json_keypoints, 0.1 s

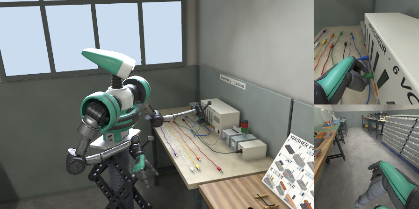R 276 -197 91, 60 0 -80, -1 -100 -1, 72, tips 15 -12 123, 15 106 124, 6 43 74, -10 40 66, -22 39 60. L 380 702 59, 48 32 -82, 67 -74 11, 0, tips 12 -39 122, 15 -64 126, 7 -45 62, -10 -43 56, -22 -42 51. Base. Camera 753 -1244 850, -36 88 -30, 93 37 -5
{"right": {"points": [204.1, -197.0, 187.5, 276.1, -150.8, 91.7, 275.3, -242.6, 90.7], "thumb": [15.1, -12.3, 123.0], "index": [15.4, 105.5, 123.8], "middle": [6.0, 43.5, 74.3], "ring": [-9.8, 40.2, 66.3], "little": [-21.5, 38.6, 59.9]}, "left": {"points": [322.7, 663.6, 156.8, 387.1, 694.1, 59.7, 373.5, 709.1, 57.6], "thumb": [12.1, -39.1, 121.9], "index": [15.0, -63.6, 126.3], "middle": [6.6, -45.1, 62.2], "ring": [-9.9, -42.5, 55.9], "little": [-21.7, -42.2, 51.1]}, "base": [0.0, 0.0, 0.000]}

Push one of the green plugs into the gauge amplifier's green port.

{"right": {"points": [205.3, -196.4, 187.3, 277.1, -150.3, 91.4, 276.4, -241.8, 90.5], "thumb": [14.9, -12.0, 123.1], "index": [15.6, 105.6, 124.2], "middle": [6.0, 43.5, 74.2], "ring": [-9.8, 40.2, 66.2], "little": [-21.3, 38.6, 59.9]}, "left": {"points": [321.2, 664.9, 155.7, 386.1, 695.1, 58.8, 372.3, 710.4, 56.6], "thumb": [13.3, -38.7, 121.9], "index": [15.0, -65.0, 126.3], "middle": [6.6, -45.2, 62.2], "ring": [-10.0, -42.7, 55.7], "little": [-21.3, -41.3, 51.2]}, "base": [0.1, 0.1, -0.001]}
